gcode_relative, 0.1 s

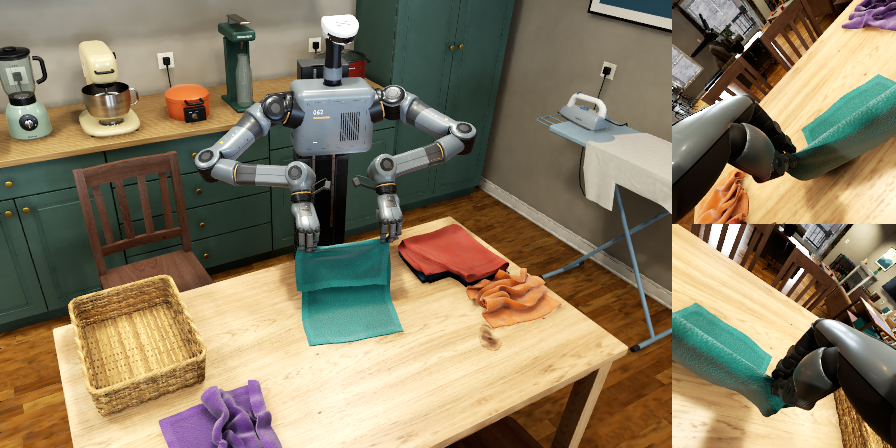R 569 -181 970, 4 -1 -100, 100 0 4, 1, tips 17 32 123, 24 48 124, 6 51 126, -13 48 121. L 566 53 971, 5 0 -100, -100 1 -5, 0, tips 16 -34 124, 24 -49 125, 6 -50 124, -13 -47 121. Base. Camera 1930 -471 1915, -82 22 -53, 24 97 3

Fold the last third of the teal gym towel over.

T1 G91 G1 X-6.2 Y0.4 Z-6.7 A0.1 B0.4 C0.0 S0.0
T2 G91 G1 X-6.4 Y0.1 Z-6.8 A-0.2 B0.4 C0.0 S0.0
